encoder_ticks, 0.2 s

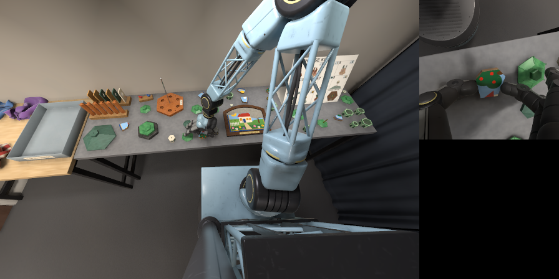R joints 6 33 33 135 -15 19 -44, 436 228 29, -12 19 -97, 17 97 17, 39, tips 0 -32 158, 30 109 169, 0 31 160, -30 109 169. Torso joints 473. Base. Head -2 63. Camera 3 202 804, 45 -1 -89, -3 -100 0
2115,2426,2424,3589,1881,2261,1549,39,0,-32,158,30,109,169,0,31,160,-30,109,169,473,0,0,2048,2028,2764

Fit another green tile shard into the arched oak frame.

2122,2420,2434,3588,1887,2270,1547,24,0,-30,157,30,108,169,0,27,159,-30,110,168,473,0,0,2048,2030,2765
